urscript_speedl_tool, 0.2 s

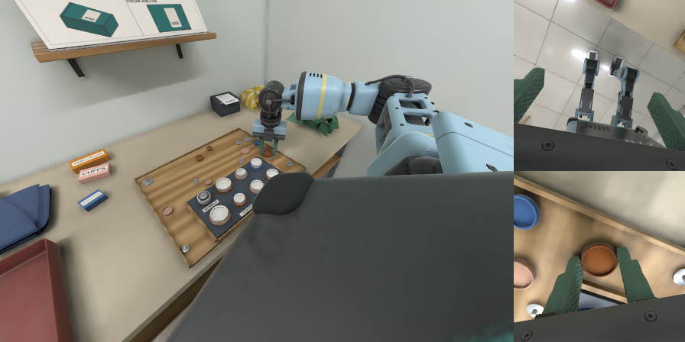R 43 412 513, -1 100 0, 99 1 -17, 37. L -240 117 -82, 0 100 0, 51 0 86, 110. Base. Head -60 45. Camera 437, 0 71 70, 100 0 0

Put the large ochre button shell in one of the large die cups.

speedl(in_tool([0.001, 0.000, -0.016, 0.00, 0.00, 0.00]), a=5) # right
rq_move(175) # right
speedl(in_tool([0.000, 0.000, 0.000, 0.00, 0.00, 0.00]), a=5) # left
rq_move(0) # left
set_base([0.000, 0.000, 0.00])
set_head([0.00, 0.00])
